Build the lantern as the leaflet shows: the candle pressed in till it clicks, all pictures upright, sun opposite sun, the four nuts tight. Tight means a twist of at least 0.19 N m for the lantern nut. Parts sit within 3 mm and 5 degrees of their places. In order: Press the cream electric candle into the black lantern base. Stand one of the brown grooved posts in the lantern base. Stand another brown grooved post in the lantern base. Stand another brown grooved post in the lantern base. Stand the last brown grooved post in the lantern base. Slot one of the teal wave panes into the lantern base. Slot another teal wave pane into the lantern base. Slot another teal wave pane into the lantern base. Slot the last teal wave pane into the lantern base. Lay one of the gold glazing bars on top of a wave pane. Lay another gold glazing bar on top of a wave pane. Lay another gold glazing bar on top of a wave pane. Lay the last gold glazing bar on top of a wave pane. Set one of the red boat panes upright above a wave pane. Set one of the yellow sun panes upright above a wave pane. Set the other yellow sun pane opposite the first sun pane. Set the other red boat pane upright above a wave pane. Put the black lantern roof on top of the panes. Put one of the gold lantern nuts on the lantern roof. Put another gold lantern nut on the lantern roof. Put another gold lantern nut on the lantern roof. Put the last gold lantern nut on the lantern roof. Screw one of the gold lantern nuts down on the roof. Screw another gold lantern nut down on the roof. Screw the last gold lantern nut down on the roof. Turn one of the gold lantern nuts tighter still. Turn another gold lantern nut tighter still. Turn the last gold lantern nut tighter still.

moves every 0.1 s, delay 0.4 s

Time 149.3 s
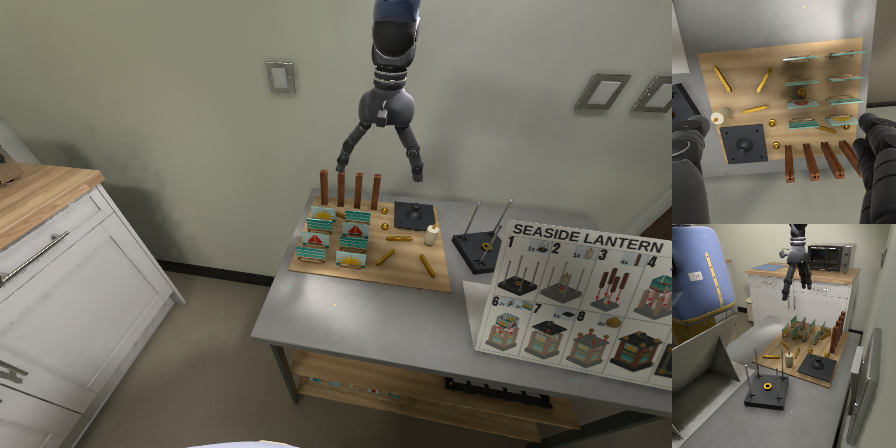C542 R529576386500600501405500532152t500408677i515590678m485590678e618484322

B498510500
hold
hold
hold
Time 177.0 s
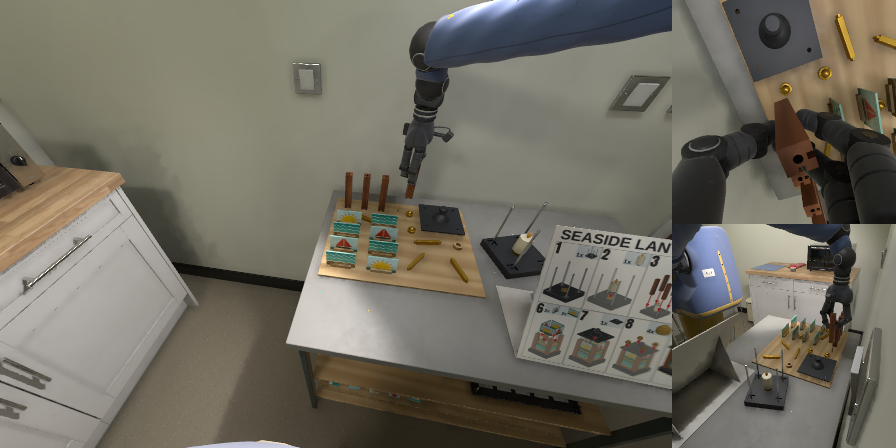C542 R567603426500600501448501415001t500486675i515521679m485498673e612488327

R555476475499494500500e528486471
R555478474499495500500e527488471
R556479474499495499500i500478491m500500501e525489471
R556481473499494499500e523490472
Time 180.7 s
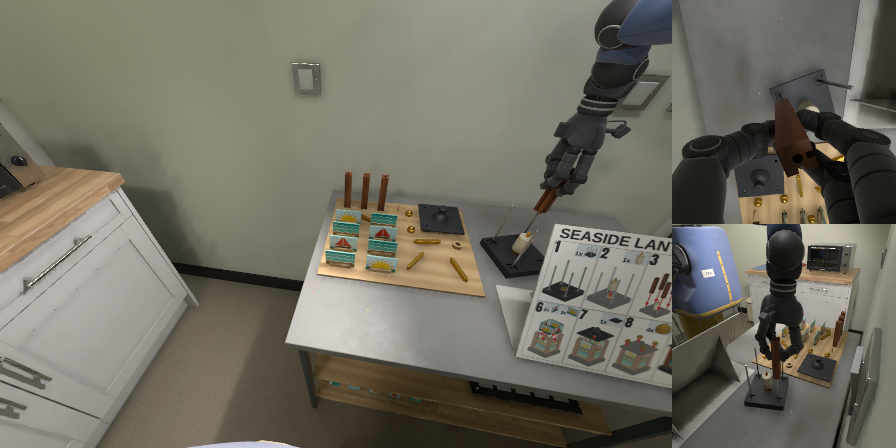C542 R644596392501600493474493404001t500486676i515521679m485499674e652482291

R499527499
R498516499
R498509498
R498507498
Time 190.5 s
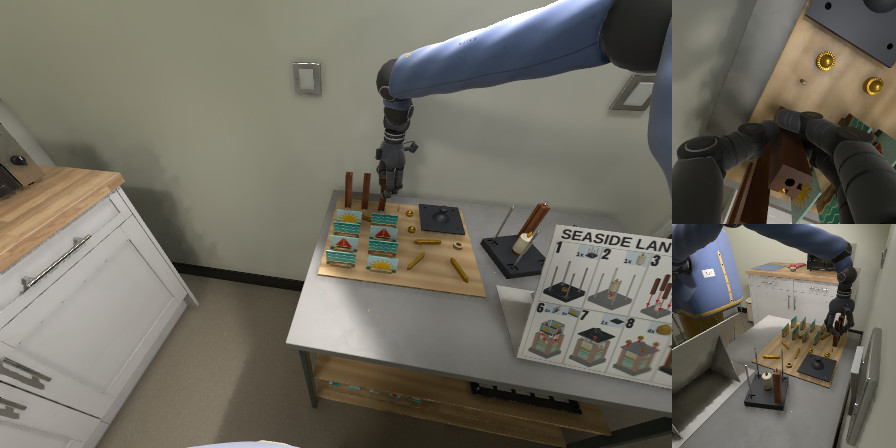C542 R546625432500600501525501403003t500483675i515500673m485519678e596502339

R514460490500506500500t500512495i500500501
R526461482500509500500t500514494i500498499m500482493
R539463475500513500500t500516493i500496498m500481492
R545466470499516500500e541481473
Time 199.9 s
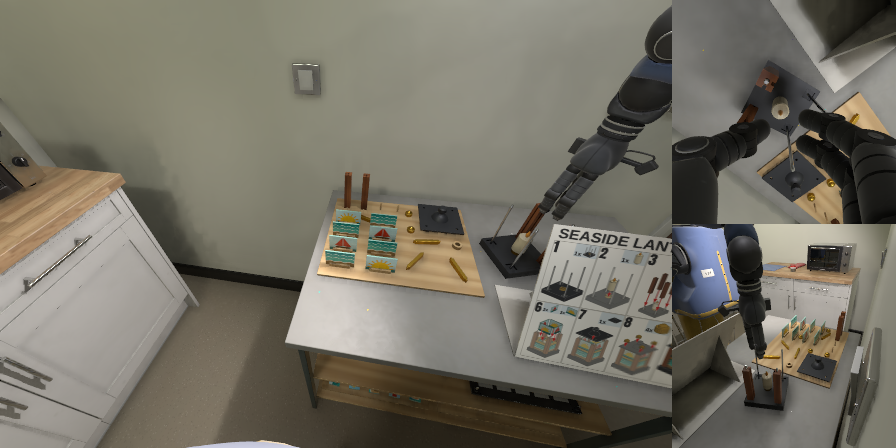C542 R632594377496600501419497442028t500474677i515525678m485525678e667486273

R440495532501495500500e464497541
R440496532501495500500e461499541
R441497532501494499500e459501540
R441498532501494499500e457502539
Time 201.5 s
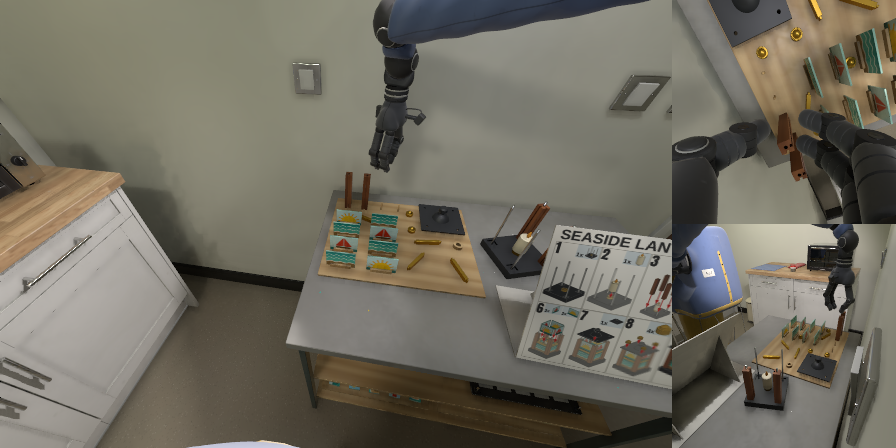C542 R534598432500600500443500418028t500474677i515525678m485525678e590488335

R499504500
hold
hold
hold
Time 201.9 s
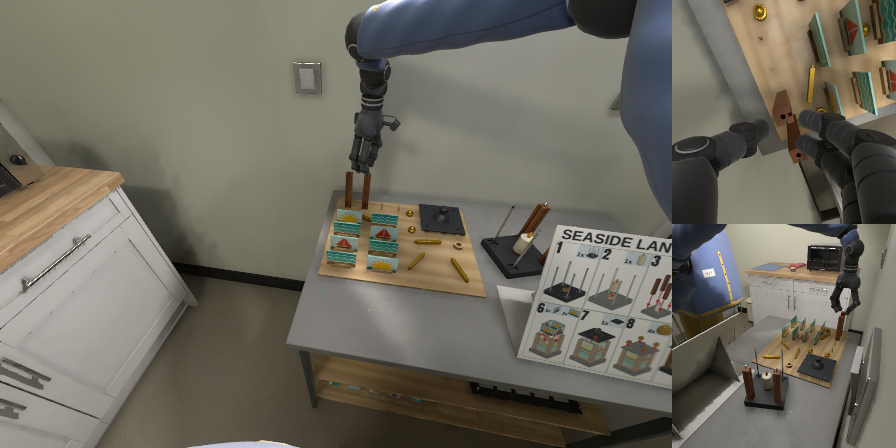C542 R528604435500600500444500417028t500474677i515525678m485525678e581494339

R499506499t500498500i500502500m500502500
R499514499
R499525500i500502500
R499531500
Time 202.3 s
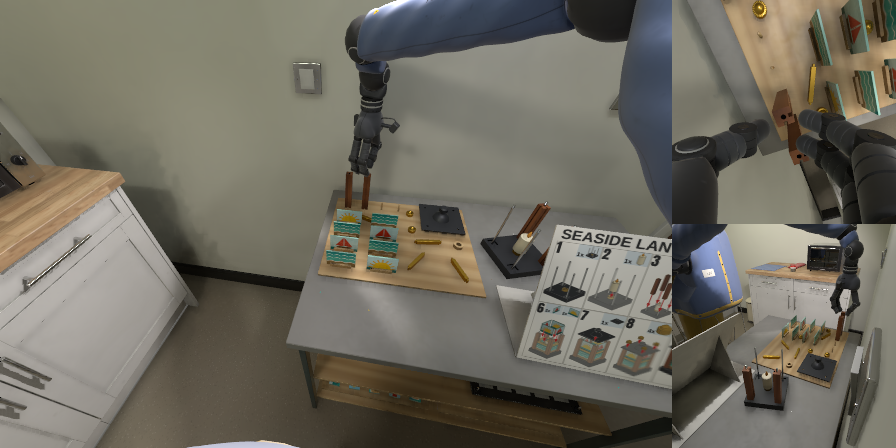C542 R528604436500600501444500417029t500474677i515525678m485525678e581494339

R499533499
R499530498
R499524498501499499500
R498516499
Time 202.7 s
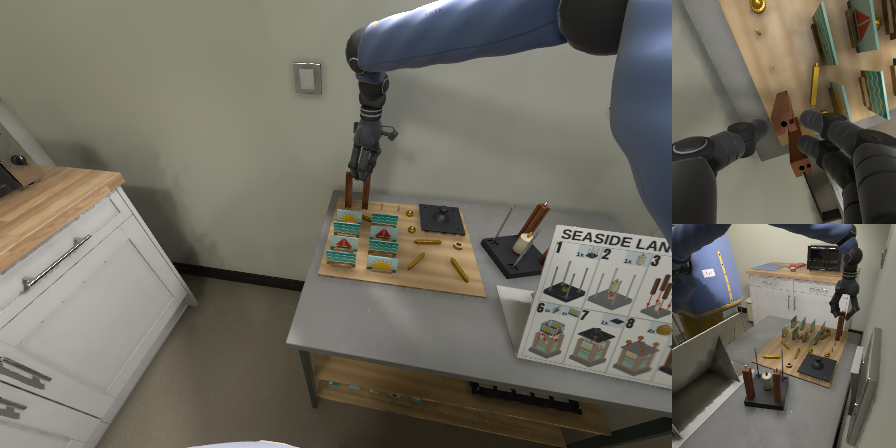C542 R528613436500600500444500417032t500472677i515527678m485527678e582500342

R498507499
hold
hold
Rt500504500i500496500m500495500
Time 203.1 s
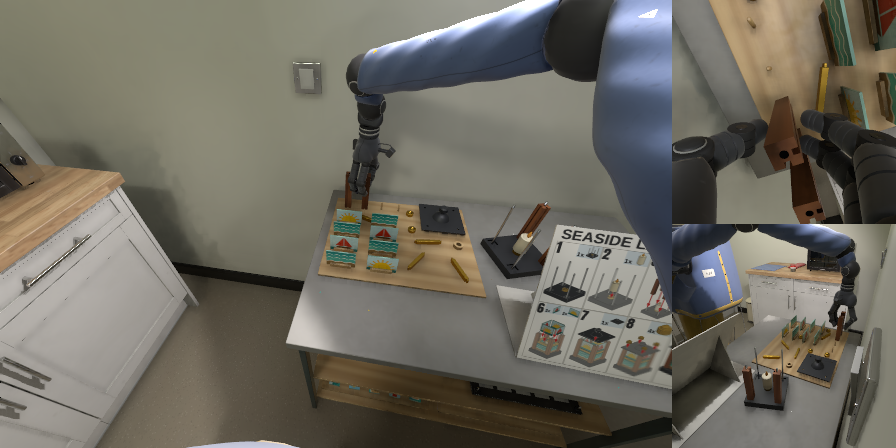C542 R528624436500600501445501417032t500472677i515527678m485527678e583506344

Rt500505500i500495500m500494500
Rt500505500m500494500
Rt500505500i500495500m500494500
Rt500505500i500495500m500494500
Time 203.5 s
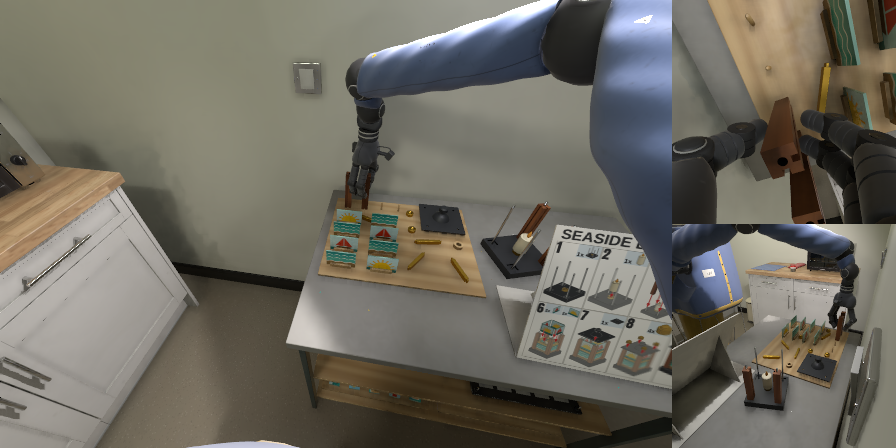C542 R528625436500600501445501417031t500473677i515526678m485526678e583506344

Rt500505500i500495500m500494500
Rt500505500i500495500m500494500
Rt500499500i500500499m500494500
Ri500500499m500494499
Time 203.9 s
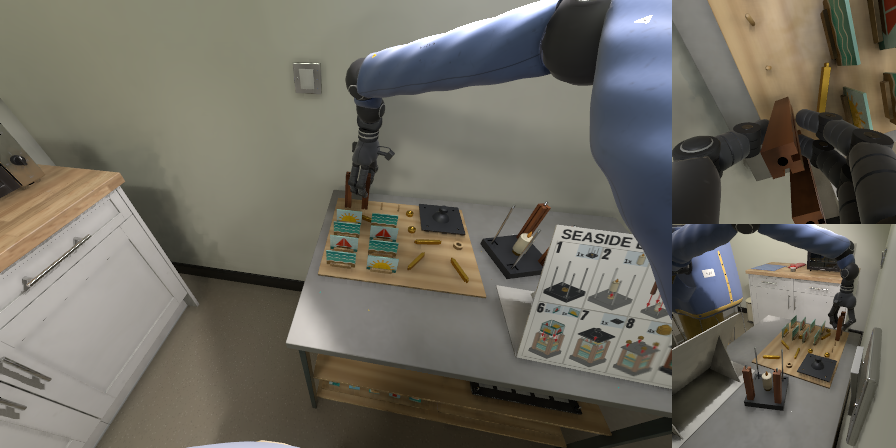C542 R528625436500600501445501417017t500479677i515520678m485518678e583506344

Rt500499499m500494499
Rt500509497i500494499m500496498
R499499499t500517494i500488496m500492496
R499498499t500521491i500483494m500489494
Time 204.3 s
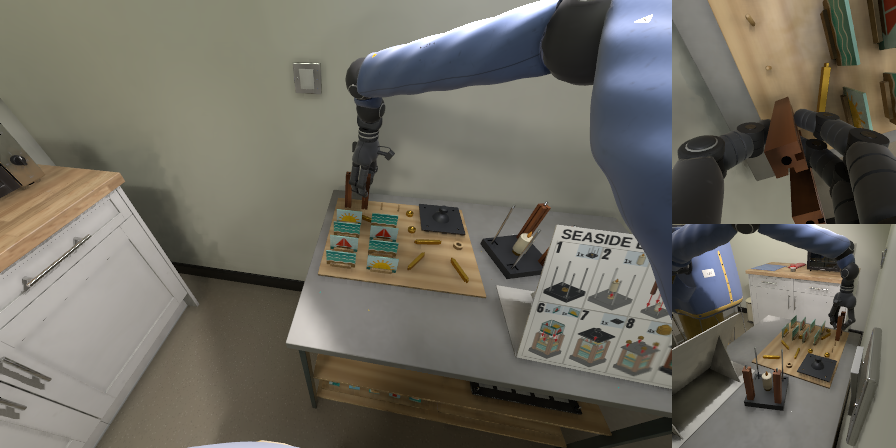C542 R528625436500600501445501417013t500479677i515520678m485511678e583506344

R499493499t500518492
R499486499i500482493e496494499
R500473499500501501500i500480493m500499500e496487497
R503464498500499501500t500516493i500479492
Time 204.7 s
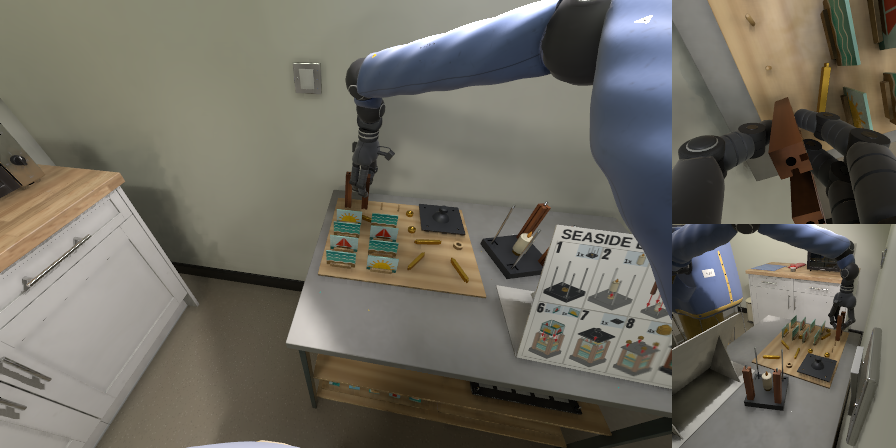C542 R528625436500600501445501417004t500484676i515520678m485502674e583506344

R513461492500493500500
R525461486500486499500
R537463480500479499500
R545466476499474500500
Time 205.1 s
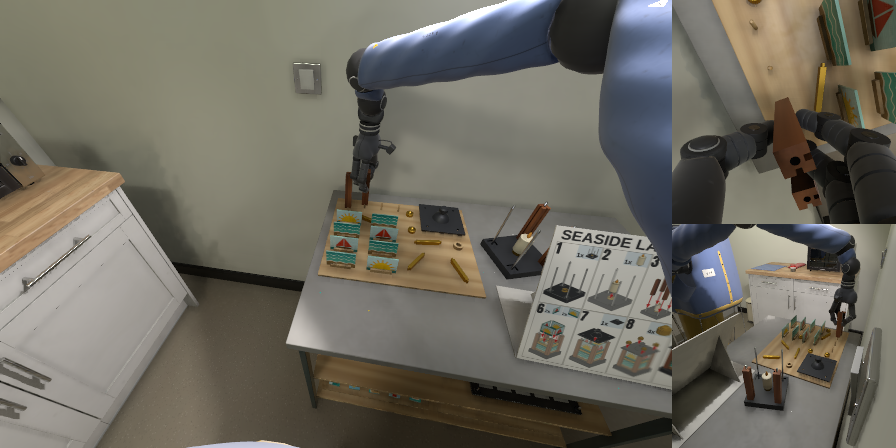C542 R529614435499600501446501416002t500486675i515521679m485500673e584500342

R549469473499471500500e533465471
R551472472499471499500e531466469
R551474471499470499500e530469468
R551477471499470499500e535479470
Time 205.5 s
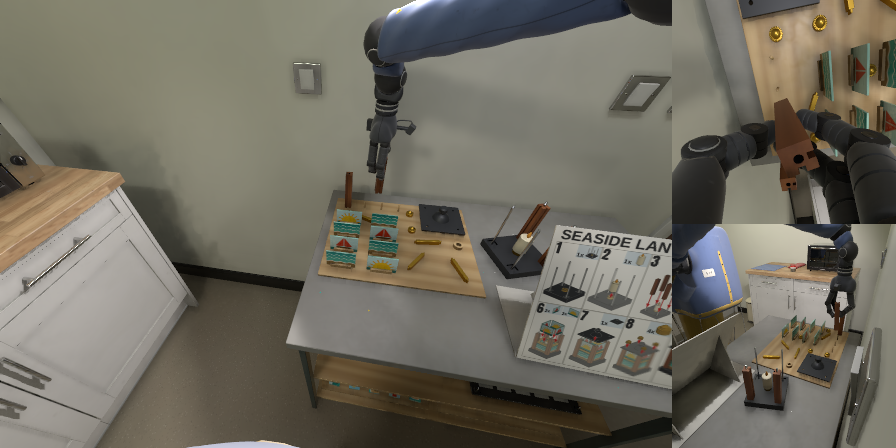C542 R543601428500600502470502405002t500486675i515521679m485500673e595486332

R552479471499469499500t500514494i500477491e539487471
R553481471498469500500e543496472
R554482471498469499500e540495471
R554484470499469499500e541499471
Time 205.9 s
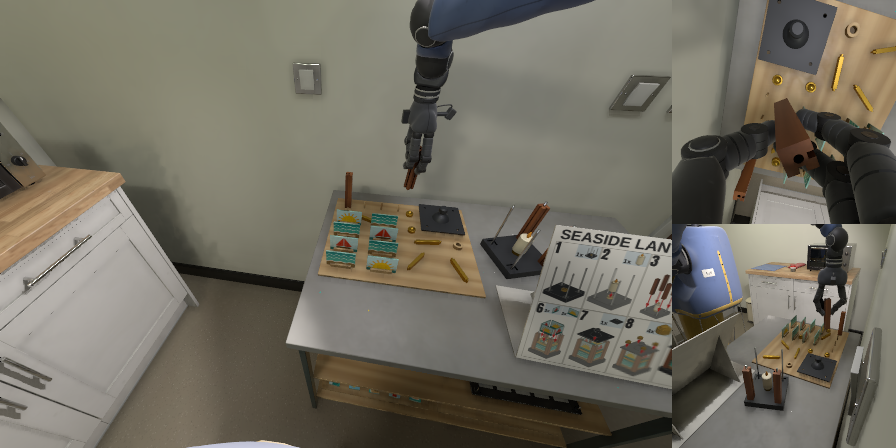C542 R567589415501600502519502402002t500486675i515521679m485500673e610472318

R553484470499469499500e537496469
R554486470499469499500e529492467
R553488471499468499500e531497468
R552491471498469499500e532503470
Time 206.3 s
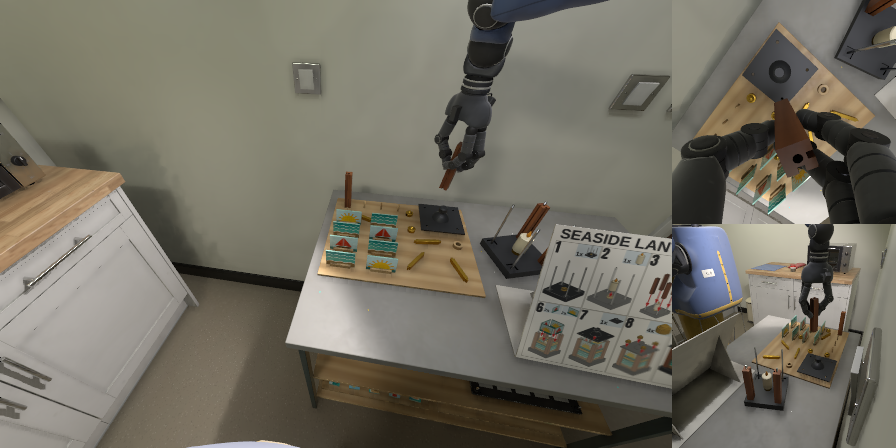C542 R590582403501600502560501420002t500486675i515521679m485499673e628469303

R547497474498472499500
R538502479499477499500
R523505486499485499500
R511506493500492499500e511509498
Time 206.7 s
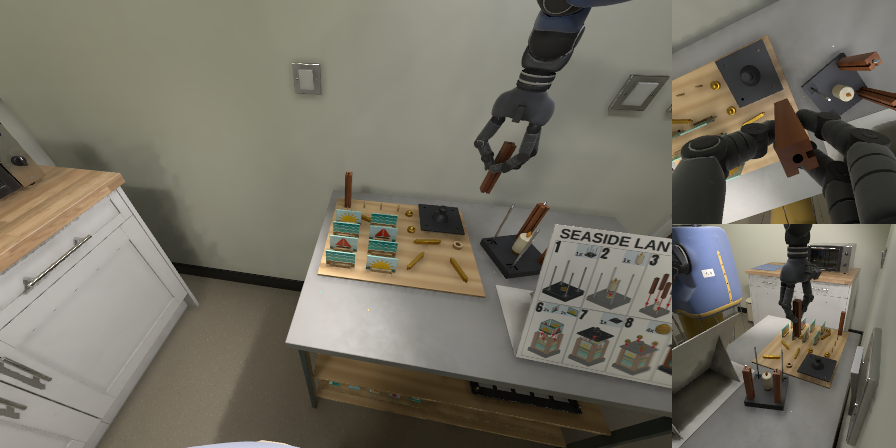C542 R610579392501600501587499450002t500486675i515521679m485499673e643467288

R503505497e508510503
Re504507503
Ri500477490
hold
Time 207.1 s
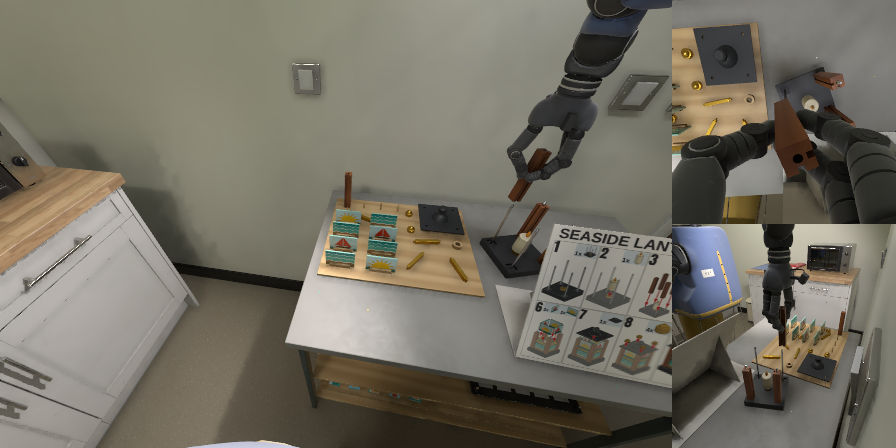C542 R621581386502600501596498473002t500486675i515521679m485499673e649468282

hold
hold
R498500499500500498500m500500501
R497502499501500497500
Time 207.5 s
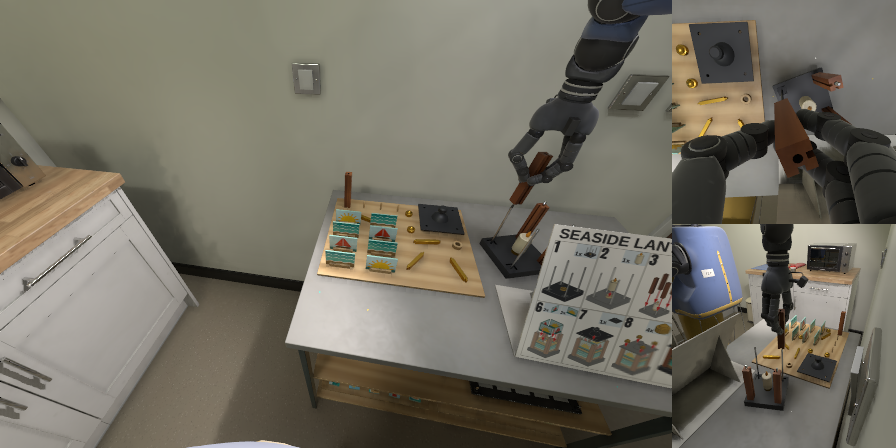C542 R622582386502600501596498473002t500486675i515520679m485499673e650469281

R496504499502500496500
R496504499502500497500
R497504499501500498500
R498505499
R499504499
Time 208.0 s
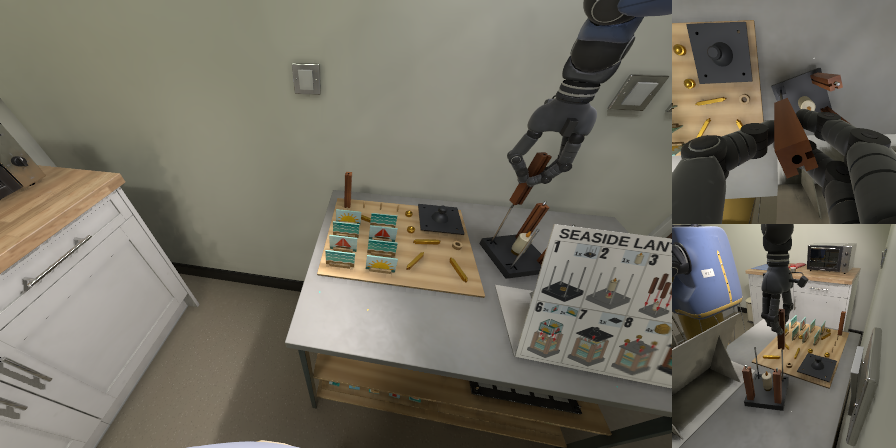C542 R621583386505600502596496473002t500485675i515520679m485500674e649469282

R499503499
Rt500514494i500476489m500500499
hold
hold
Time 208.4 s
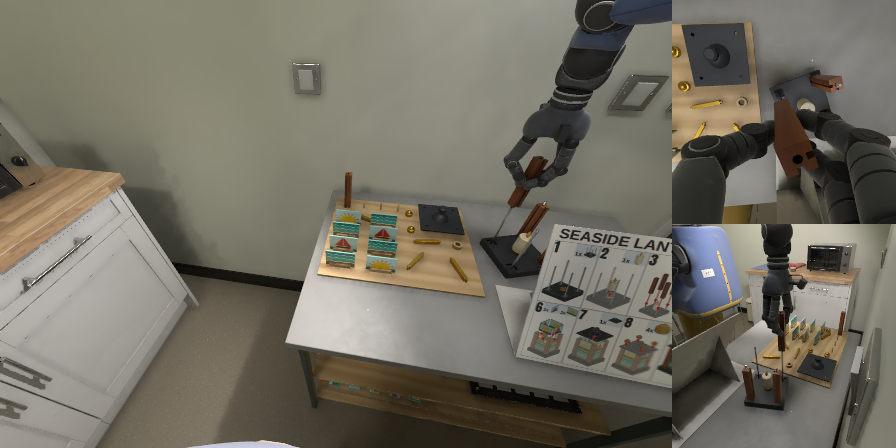C542 R621585386507600503596494473002t500485675i515520679m485500674e649469283

R498504500
R498509500500500499500
R499513499
R498516499
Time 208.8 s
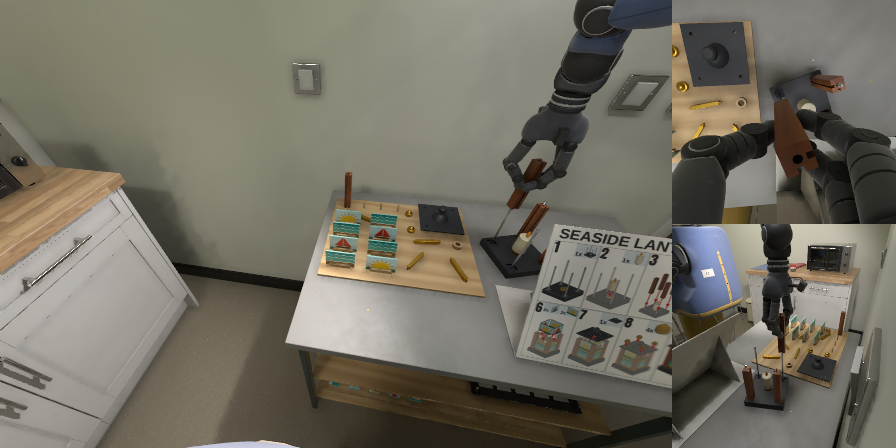C542 R621586385507600503596494473002t500485675i515520678m485500673e650470283

R499523499e512524510
R499532499e516532513
R499540499e513532514
R498542499
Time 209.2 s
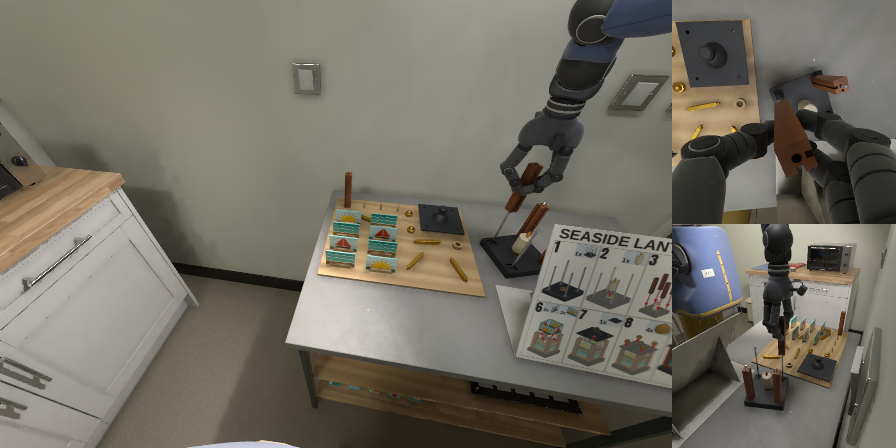C542 R621591386508600502596493473002t500485676i515520678m485500673e650472285

R498540499e510530513
R498536498e514536511
R499527499e512531508
R499517499e507520506
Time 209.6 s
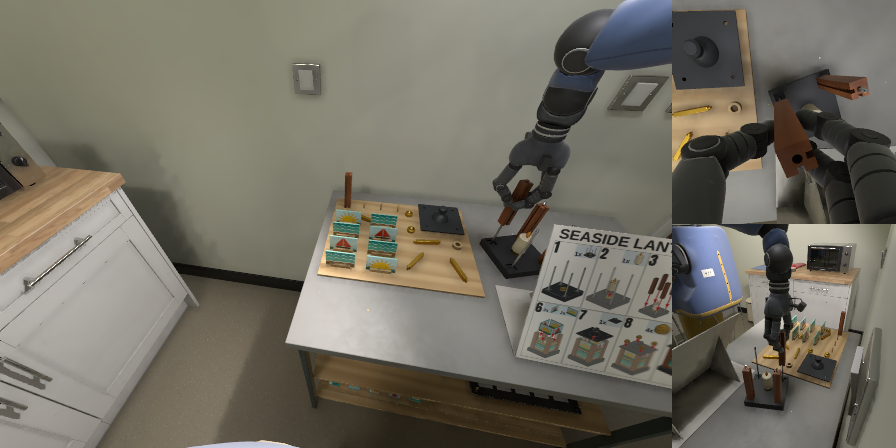C542 R621605386508600502596493473002t500485676i515520678m485500673e655484290

R499509499
R498507498
R499504499t500513495m500500501
Ri500478491
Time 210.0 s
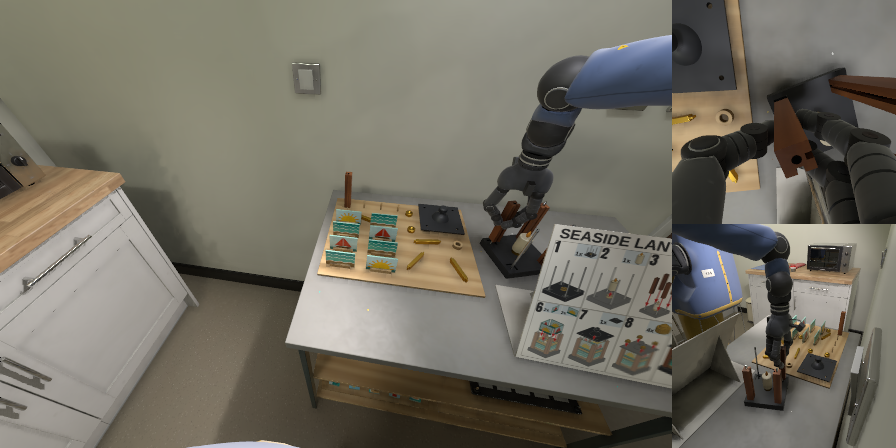C542 R621619386508600502596493473002t500485676i515520678m485500673e659494293

hold
Ri500476490m500499500
hold
R499501499500500500500
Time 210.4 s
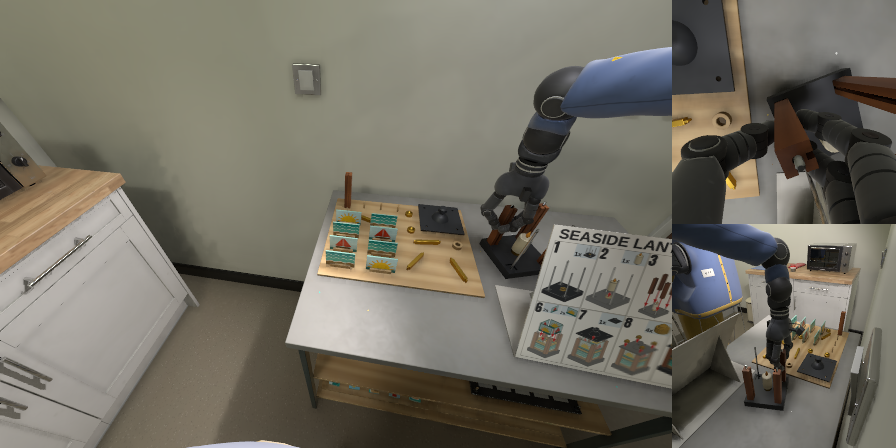C542 R621621386508600503596493473002t500486675i515520678m485500674e660496293

R499499500501500501500
hold
R498499501
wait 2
R498499501
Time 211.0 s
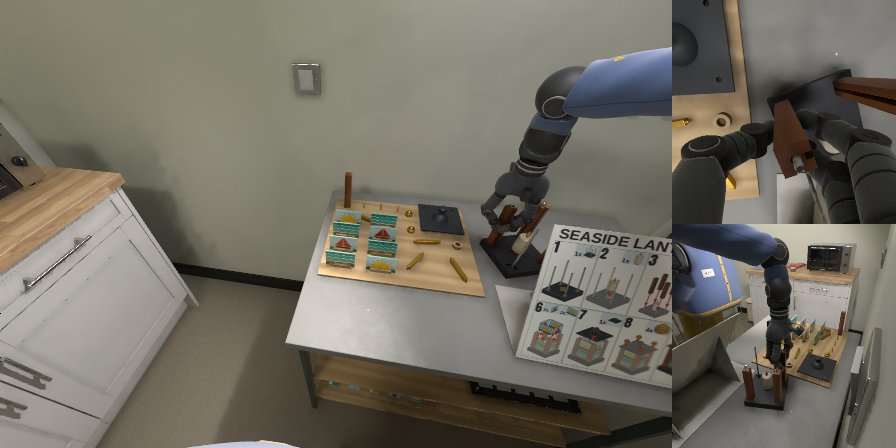C542 R621621386507600504596494473002t500485676i515520678m485500674e661496292

hold
R499500500
R500502499
R500503499
R499505499
hold
Ri500478491m500499499
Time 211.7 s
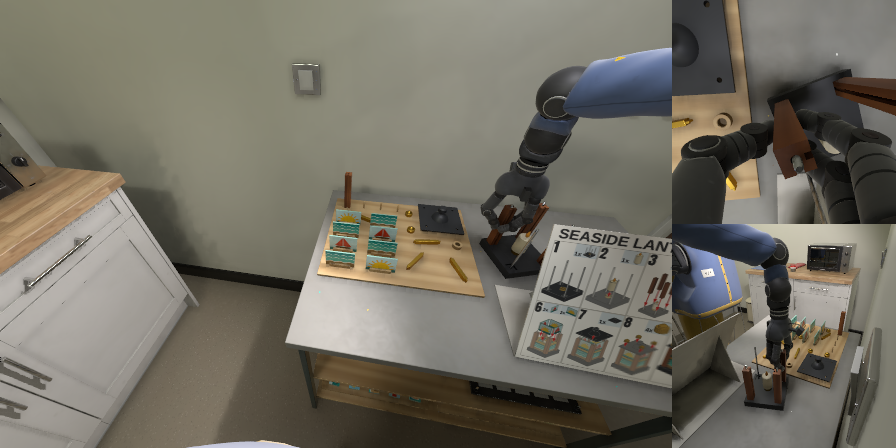C542 R621621386507600504596494473002t500485676i515520678m485500674e661496293

hold
hold
R499501499
R499499499500499501500
